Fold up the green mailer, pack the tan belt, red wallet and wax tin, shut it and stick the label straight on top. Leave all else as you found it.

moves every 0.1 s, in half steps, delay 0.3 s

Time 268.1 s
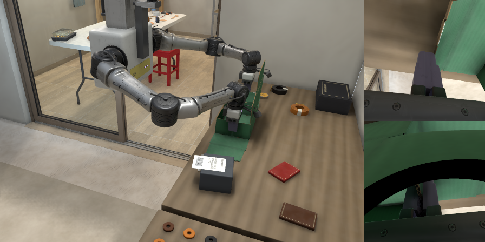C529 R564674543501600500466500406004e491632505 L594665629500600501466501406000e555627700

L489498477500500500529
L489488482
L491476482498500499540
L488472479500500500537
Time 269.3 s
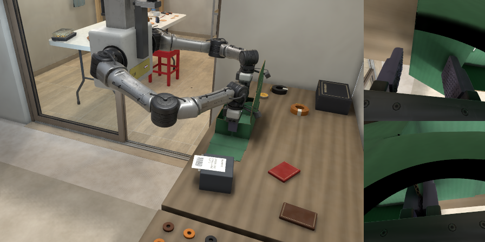C529 R564674542501600500466500406003e491632505 L585658607500600500466500406061e558624683

L483522463500500500490
L487522470
L490520480500500500480
L492516487503500499500e499500485
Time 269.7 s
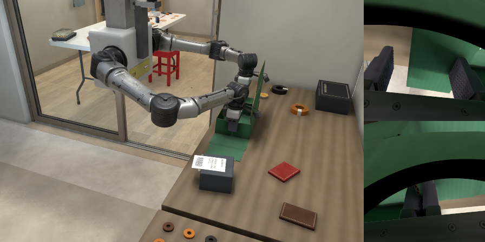C529 R564674542501600500466500406003e491632505 L582660598500600500466500406080e558626675

L492512491505500498500e500492487
L495508496510500497500e499494485
L498512506514500496491
L501522511523500493500
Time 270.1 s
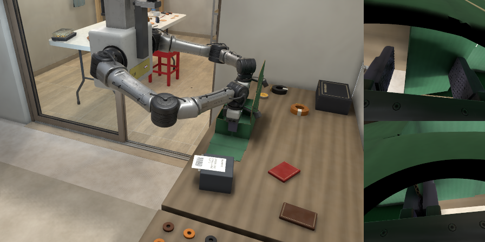C529 R564674542501600500466500406003e491632505 L580664592500600500466500406074e558627670

L501532511531500489494
L503534516532500488500e498486470
L504536520529500489489e498480474
L506534525522500493500e499488491
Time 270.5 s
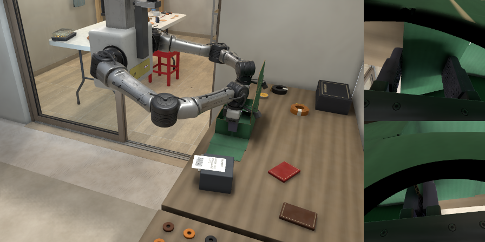C529 R564674542501600500466500406003e491632505 L580665592503599510467511406056e557626666

L504534525512500496482
L504530525
L504530527
L503528522
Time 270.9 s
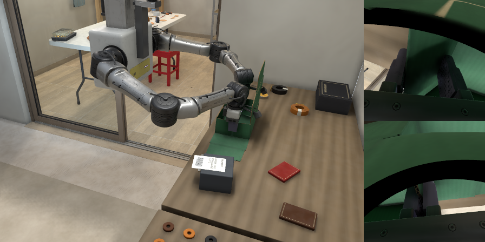C529 R564674542501600500466500406003e491632505 L582671595511595530468532411043e557622661

L501526517504500499500
R496512505 L499522515
R496508505 L498520512
R496506505 L498526512
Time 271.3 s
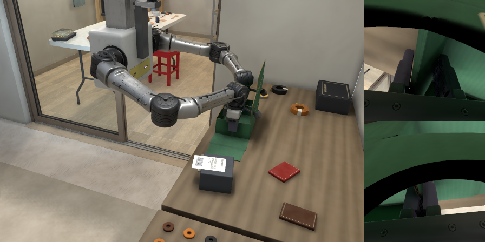C529 R564674542501600500466500406003e491632505 L583674598511595530468532411031e557624663

L499532510504500499496
L497534508
L497536508
L497542508
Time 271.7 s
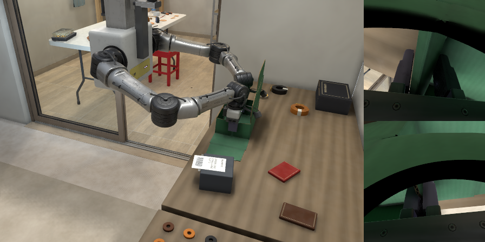C529 R564674542501600500466500406003e491632505 L583676598511594531468533411031e557625663

L497544508
hold
hold
hold
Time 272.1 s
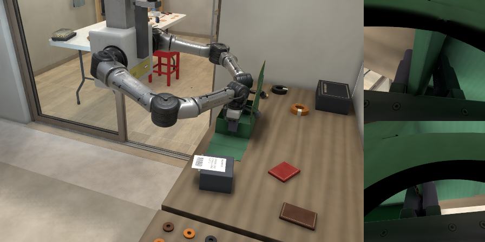C529 R564674542501600500466500406003e491632505 L583677599512594532468534412030e557625663

L496528507
L496514507
R497506503 L496504507
L498498506500500500510
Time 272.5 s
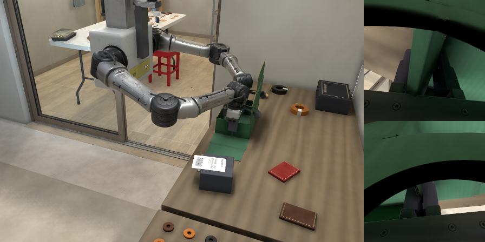C529 R564674542501600500466500406003e491632505 L583677599512594532468534411030e557625663

L498496506500500500504
hold
hold
hold
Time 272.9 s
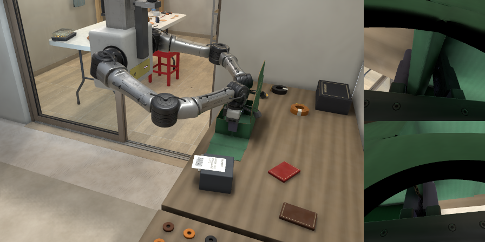C529 R564674542501600500466500406003e491632505 L583676599512594532468534412030e557625663

hold
hold
hold
L499502502500500500494
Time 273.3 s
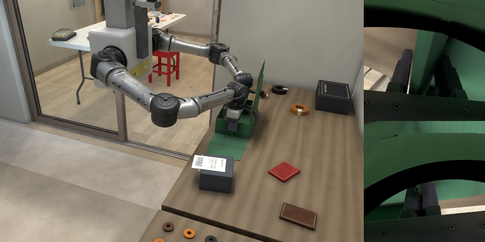C529 R564674543501600500466500406003e491632505 L583676599512594532468534412034e557625663

hold
L499502502500500500497
hold
L499502502500500500490
hold
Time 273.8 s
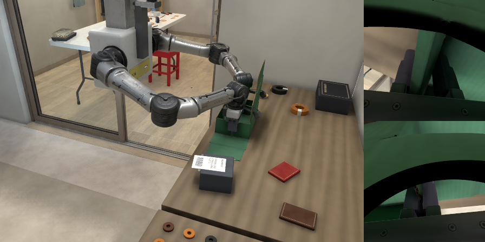C529 R564674543501600500466500406003e491632505 L583676599512594532468534412028e557625663

L499504502
L499512502
L499522502
L499530502
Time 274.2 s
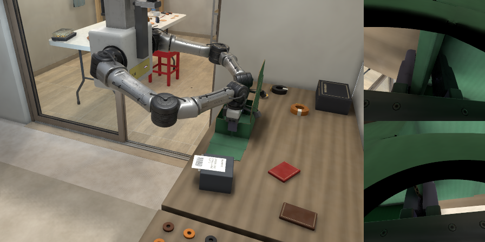C529 R564674543501600500466500406003e491632505 L583676599511595531468532411026e557625664

L499538502
L499544504
L499550504
hold
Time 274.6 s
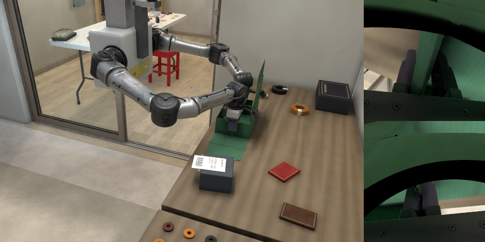C529 R564674543501600500466500406003e491632505 L583676599511595529468531411026e557626664

hold
hold
hold
R496500499
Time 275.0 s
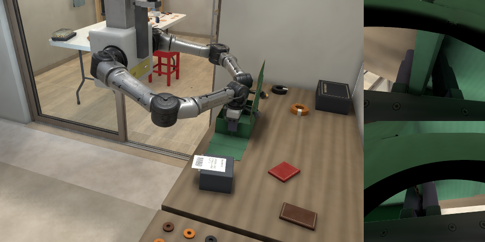C529 R564674543501600500466500406003e491632505 L583677599512595530468532411027e557626664

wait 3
R498500499500500500519 L499534504
R498494499 L499524504
R497462501 L499514504
R497426497 L497506503
R489418475 L497504503
R479442451501500503484
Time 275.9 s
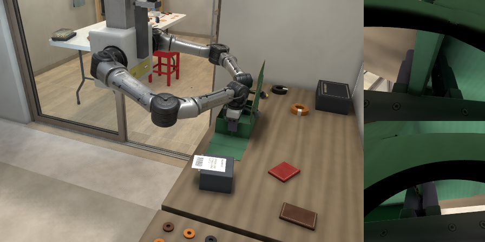C529 R564674543500600500466500406003e491632505 L583677599512595530468532411026e557626664

R468470426
R463490411
R461502404e441494450 L499504502
R461502404e442488453
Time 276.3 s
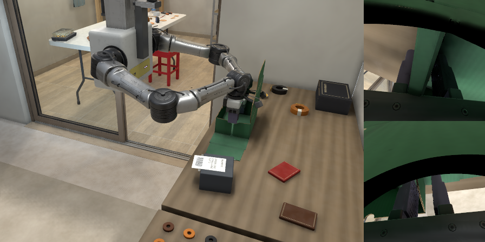C529 R562659538500600500466500406022e489625502 L583677599511595530468532411026e557627664

R460502406
R462506407
R465522416
R473542432
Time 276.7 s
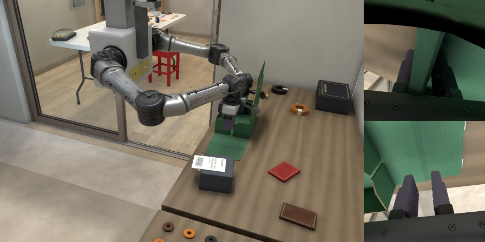C529 R554658518500600500466500406022e478623492 L583677599511595530468532411026e557626664

R483560458
R493566485
R500558500
R501544503
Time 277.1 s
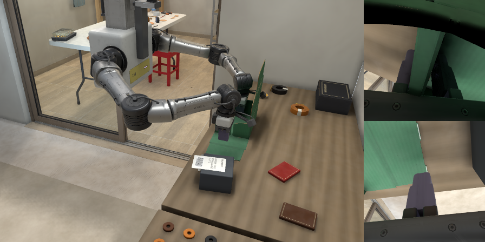C529 R547662501500600500466500406000e468625485 L583677599511595530468532411026e557627664

R499524502
hold
R500502500
hold
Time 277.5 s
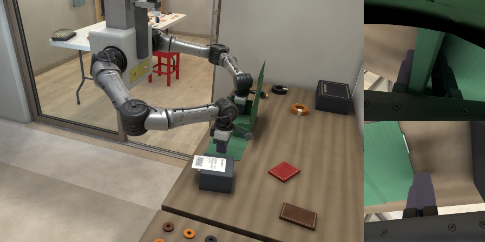C529 R547674499500600500466500406000e466630485 L583677599511595530468532411026e557627664

hold
hold
R498522499
R496542499
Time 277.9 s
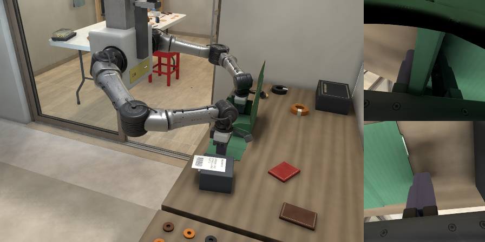C529 R547675499500600500466500406000e466630485 L583677599511595530468532411026e557627664

R497544501500502500500
R502528507
R504514514
R506506519
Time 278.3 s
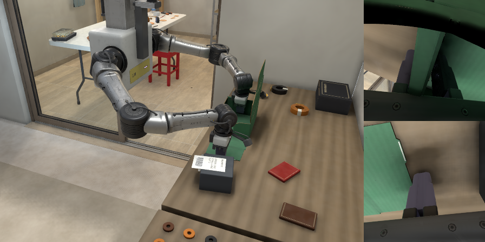C529 R546680499500600500466500406000e466632486 L583677599511595530468532411026e557627664

L499504504
R504502514
R501490509e503488499
R502474511
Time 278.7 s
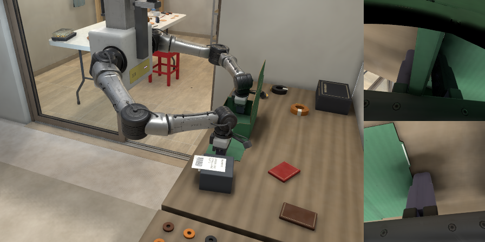C529 R547682500500600500465500406000e466634487 L583677599511595530468532411026e557627664

R504460512
R505458516
R509454524
R512456534
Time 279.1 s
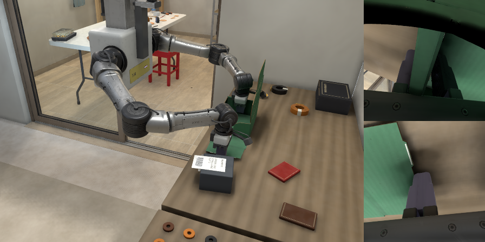C529 R547679502500600499465499406000e467632486 L583677600511595530468532411026e557626665

R516460541
R517468548
R518480553
R520490558
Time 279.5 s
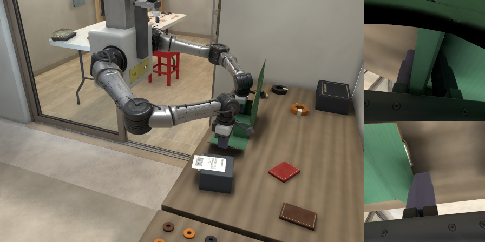C529 R549670505500600499465499406000e469629487 L583677600511595530468532411026e557626665

R519498555
R517498548501500498514
R513500536
R508498526500500500529
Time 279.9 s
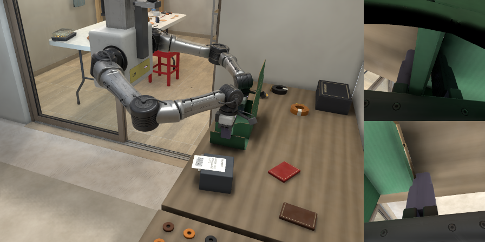C529 R553665516500600500465500406000e475627490 L583677599511595530468532411026e557626665

R506488521
R507476522500500500540e513480506
R508472526500500500533e516482510
R509474529500500500539e517488512
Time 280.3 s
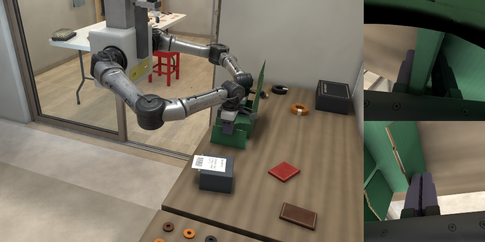C529 R555665522500600500465500406006e479628493 L583677599511595530468532411026e557626664

R512482534e520492515
R513488536500500500536
R513494536
R514500539500500500521
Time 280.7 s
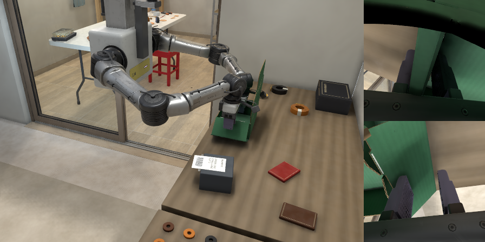C529 R557659528500600500465500406042e482625495 L583677599511595530468532411026e557626664

R514506539
R515512543500500500506
R515518543
R516520541500500500491
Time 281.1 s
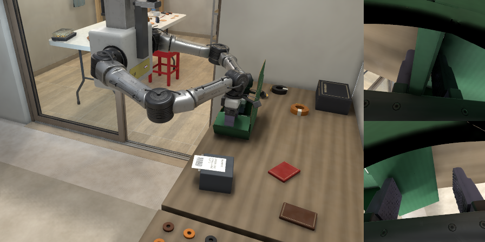C529 R560658536500600499466499406076e487624499 L583677599511595530468532411026e557626664

R511520531
R507520522500500500481
R503518516
R502512513497500501500
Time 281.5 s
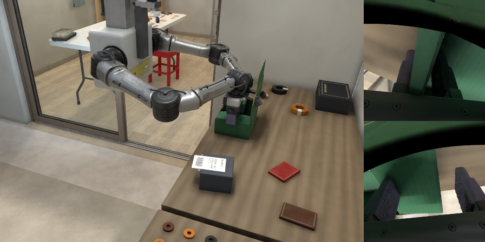C529 R563661545500600499466500406079e492626505 L583677599511595530468532411026e557626664

R502508507492500504500
R500510500485500506496
R498520495476500509500
R496528492471500511494
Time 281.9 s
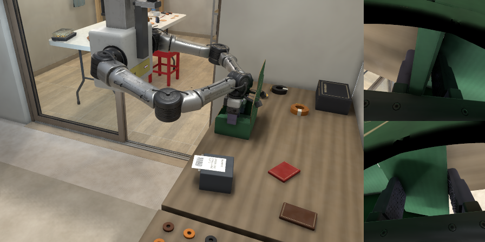C529 R564664548500600498465498406061e494628507 L583677599511595530468532411026e557626664

R493530489468500512500e518492523
R491530482471500511491e515486518
R491528478480500508500e506490506
R491528478488500504481
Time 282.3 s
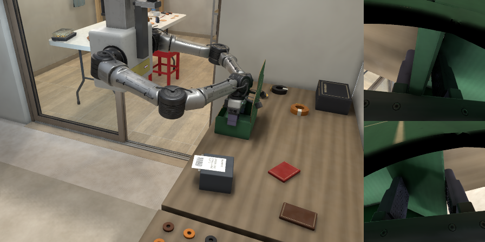C529 R564668547493598481466480408051e498627512 L583677599511595530468532411026e557626664

R489524477
R488524475
R489524482
hold
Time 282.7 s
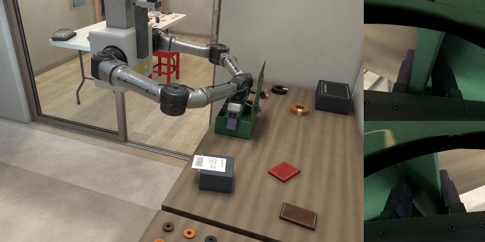C529 R563673543489594468468467411036e499625514 L583677599511595530468532411026e557626664

R494516492
R494516492
R494522494
R494530494
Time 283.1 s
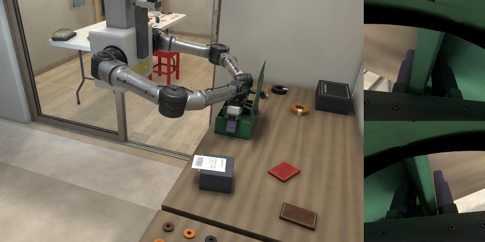C529 R562675541489594469468467411028e498626512 L583677599511595530468532411026e557627664

R494532494
R494536494
R494540494
R493540496
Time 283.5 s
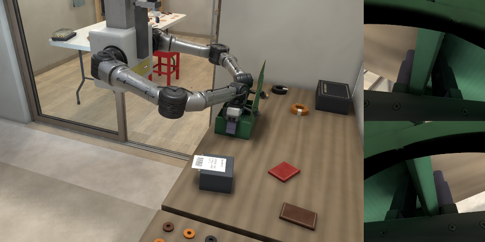C529 R562676541489594469468467411028e498627512 L583677599511595530468532411026e557626664

R493538496499500502507
hold
hold
hold
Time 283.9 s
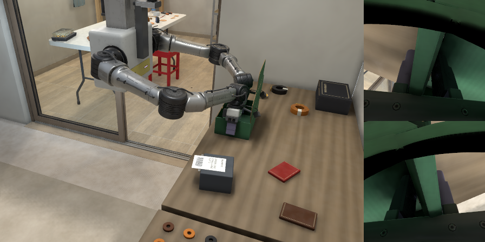C529 R562677541489594468468467411028e498627513 L583677599511595530468532411026e557626664

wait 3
R493518496499500502512 L498502499507500498514
R493496496 L498494495
R495464496e500470494 L498466495e501470484
R497432497e503436492 L499434497504500499540e506436494
R501414498e503414492 L506412502503504499540e507410504
R501416503505500498500 L511412512500510500540
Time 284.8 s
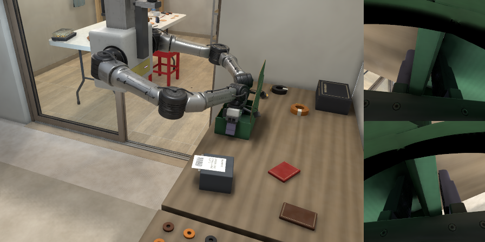C529 R562677541488594468468466412040e498628512 L583677599511595530468532411026e557626664

R495432509515500494500e487458481 L513432523498520506540
R485454514526500492500e479482469 L514460532497530509535
R478470520531500489500e471496462 L518478540495536509500
R475478523531502489500 L524488542495538509500
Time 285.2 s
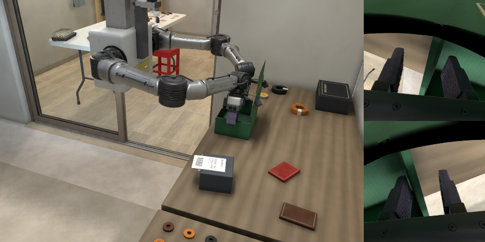C529 R562661540489594469468467411040e498614510 L584661599513594531465533412059e558612664

R475484525527502488500 L527494545495538509500
R475488523524500491500 L527498545495536509500
R485494514515500494500 L528502543495536509500
L533502541495538509500
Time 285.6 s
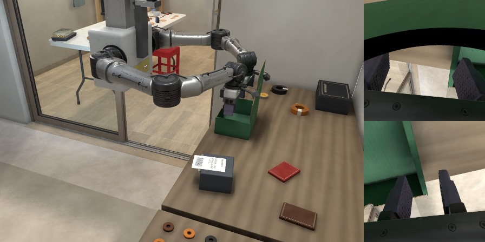C529 R558653544496599489466488407040e492612504 L587654607513596525443528423094e559608674

L538502536495538509500e496496537
R500502500 L542502533495536509500
L543500529495536509500
L545498524495538509500
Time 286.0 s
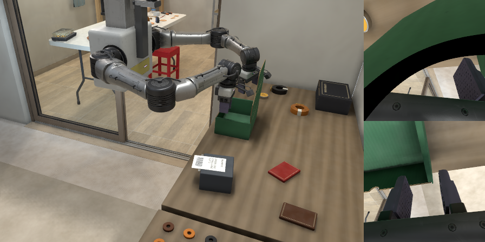C529 R554652547501600500465500406040e488613500 L593654616513598517422520440094e559609685

L548502521495538509500
L550502519495536509500
L549500517495536509500
L550500515495538509500
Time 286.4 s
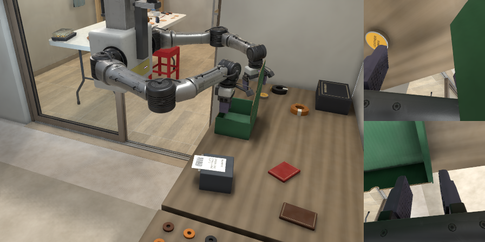C529 R554652547501600500465500406040e488614500 L602654623510599510408513463094e558609689

L551502513493538508500
L549502510495536509500
L545500511496528507500
L539500509497520503500
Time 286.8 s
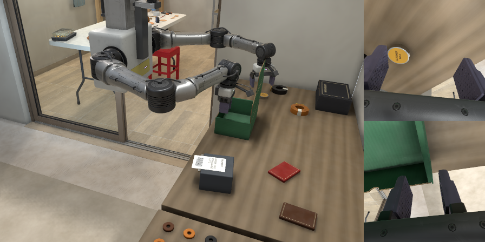C529 R554652547500600500465500406040e488614500 L613654626505600504401505488094e558610687

L523500508
hold
hold
hold
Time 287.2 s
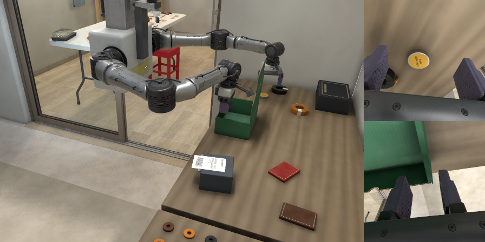C529 R554652547500600500465500406040e488614500 L622654629500600500400500509094e559611680

hold
hold
L503500499
hold
L503500499
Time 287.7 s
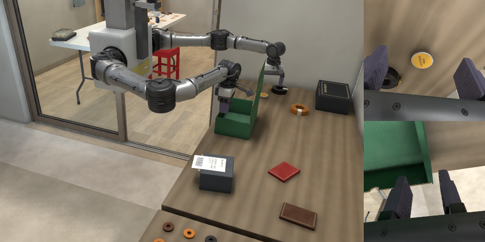C529 R554652547500600500465500406040e488614500 L623654629500600500401500510094e559611680

hold
hold
hold
L499500502
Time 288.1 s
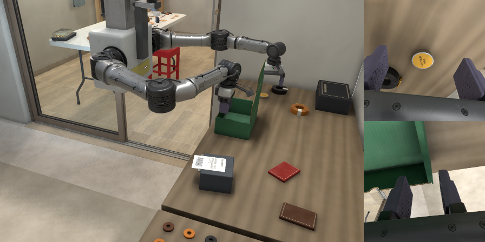C529 R554652547500600500465500406040e488614500 L624654629500600500401500510094e559611679

B500500499
L500500506 B500500498
L501500509 B500500497
L500500513500498500500 B500500496
L499500516500496500500e501490515 B500500494
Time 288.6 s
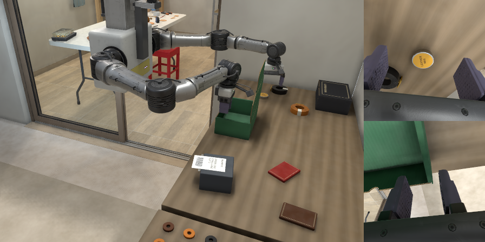C529 R554652547500600500465500406040e488614500 L624654629500600500401500510094e559611679

L500500519e501494517 B500500493
L500500519500498500500e497498520 B500501492
L499502523500496500500 B500501491
L499498527500496500500 B500500490
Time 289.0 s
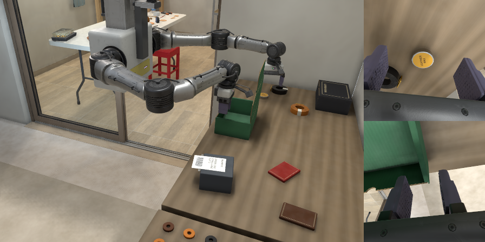C529 R553652545500600500464500407040e487614499 L624654630500600500400500510094e559611680

L499498529500496500500 B500500489
L499500529500494500500 B500500488
L499500534500494500500 B500501487
L500500538499494502500 B500501486
